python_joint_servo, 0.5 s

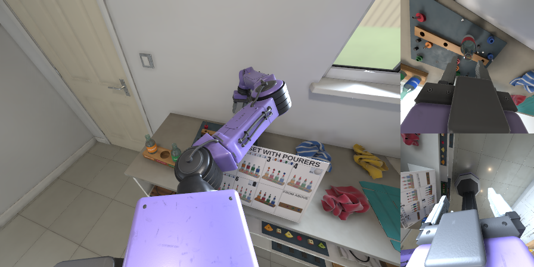R joints 143 19 59 83 103 110 -166, 484 -72 433, 0 0 -100, 0 -100 0, 94. L joints 114 28 -72 63 83 -90 25, 351 733 212, -1 0 -100, 99 -13 -1, 46. Torso joints 825. Base. Head 85 46. Camera 58 81 703, 6 69 -72, 100 -9 0
right.servo_j([2.488, 0.334, 1.038, 1.444, 1.804, 1.924, -2.890])
right.gripper.move(0.094)
left.servo_j([1.986, 0.496, -1.262, 1.106, 1.453, -1.571, 0.437])
left.gripper.move(0.046)
torso.move(0.825)
base.move(0.000, 0.000, 0.000)
head.move(1.483, 0.798)

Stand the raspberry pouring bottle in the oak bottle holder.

right.servo_j([2.489, 0.333, 1.038, 1.442, 1.804, 1.927, -2.892])
left.servo_j([1.956, 0.513, -1.239, 1.089, 1.463, -1.539, 0.427])
head.move(1.481, 0.798)
